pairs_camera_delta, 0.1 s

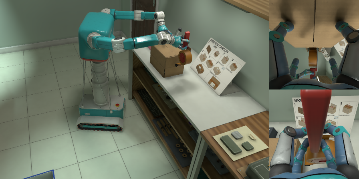R 365 -330 1688, 85 5 53, 2 99 -13, 27, tips 0 -18 123, 22 0 122, 0 22 123, -19 0 122. L 256 -403 1956, 25 97 1, 42 -12 90, 109, tips 0 60 124, 58 0 124, 0 -63 123, -62 0 123. Base. Camera 1112, 2 -79 -61

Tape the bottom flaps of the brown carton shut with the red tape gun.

R: position x=+1 y=+0 z=+0 rotation rx=-0.1 ry=+0.0 rz=+0.0 grip=-15 thumb thumb_x=+2 thumb_y=+24 thumb_z=-15 index index_x=-42 index_y=+8 index_z=-35 middle middle_x=+6 middle_y=-45 middle_z=-43 ring ring_x=+34 ring_y=+9 ring_z=-27 | L: position x=+1 y=+10 z=+8 rotation rx=-0.1 ry=-0.4 rz=+0.1 grip=+15 thumb thumb_x=+0 thumb_y=+15 thumb_z=-4 index index_x=+22 index_y=+0 index_z=-6 middle middle_x=+0 middle_y=+0 middle_z=+0 ring ring_x=+0 ring_y=+0 ring_z=+0 | base forward=+0 left=+0 turn_left=+0.0
